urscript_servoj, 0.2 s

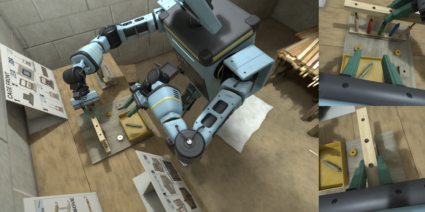R joints 100 19 -77 67 -75 65 -50, 605 1 139, 0 65 -76, 100 0 -1, 21. L joints 101 26 -87 131 -145 99 93, 457 48 169, 70 -8 -71, -11 -99 1, 42. Torso joints 441. Base. Camera 582 553 886, -29 -51 -81, -88 48 1
servoj([1.7414, 0.3342, -1.3472, 1.1642, -1.3019, 1.1349, -0.8696]) # right
rq_move(206) # right
servoj([1.7602, 0.4468, -1.5248, 2.2869, -2.5316, 1.7339, 1.6200]) # left
rq_move(157) # left
set_torso([0.441])
set_base([0.000, 0.000, 0.0000])

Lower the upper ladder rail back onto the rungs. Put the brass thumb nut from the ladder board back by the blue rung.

servoj([1.7400, 0.3342, -1.3475, 1.1634, -1.3025, 1.1338, -0.8718]) # right
rq_move(255) # right
servoj([1.7599, 0.4462, -1.5247, 2.2856, -2.5311, 1.7335, 1.6195]) # left
set_base([0.000, 0.000, 0.0001])
